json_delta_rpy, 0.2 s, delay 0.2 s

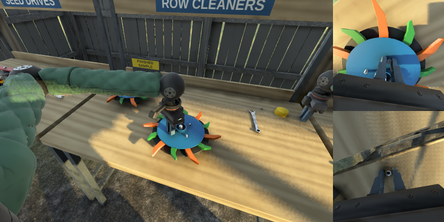R 908 -453 12, 0 0 -100, -99 10 0, 21. L 565 147 66, 0 0 -100, 66 75 0, 12. Base. Camera 145 26 524, 74 25 -63, 31 -95 0

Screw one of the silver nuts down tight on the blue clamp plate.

{"left": {"position": {"x": -0.4, "y": 0.8, "z": 0.0}, "rotation": {"roll": 0.0, "pitch": 0.0, "yaw": -1.2}, "grip": 0.25}}
